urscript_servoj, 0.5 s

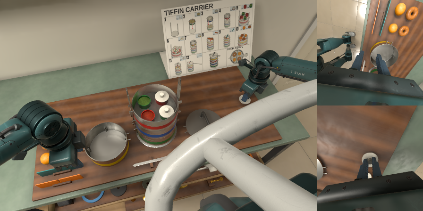R joints 84 60 -108 80 -89 67 -3, 486 -415 34, 0 0 -100, 38 -93 0, 12. L joints 122 56 -124 118 103 -76 -42, 397 247 195, 0 -1 -100, 99 -12 0, 36. Torso joints 455. Base. Camera 129 99 748, 52 -18 -83, -35 -94 -2
servoj([1.4733, 1.0538, -1.8803, 1.3934, -1.5503, 1.1752, -0.0437]) # right
rq_move(226) # right
servoj([2.1356, 0.9818, -2.1693, 2.0623, 1.7927, -1.3231, -0.7319]) # left
rq_move(171) # left
set_torso([0.455])
set_base([0.000, 0.000, 0.0000])

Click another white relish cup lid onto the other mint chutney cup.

servoj([1.5625, 1.0362, -1.8425, 1.4839, -1.5525, 1.2933, -0.0335]) # right
rq_move(255) # right
servoj([2.1353, 0.9821, -2.1693, 2.0615, 1.7931, -1.3233, -0.7329]) # left
set_base([0.000, 0.000, 0.0001])
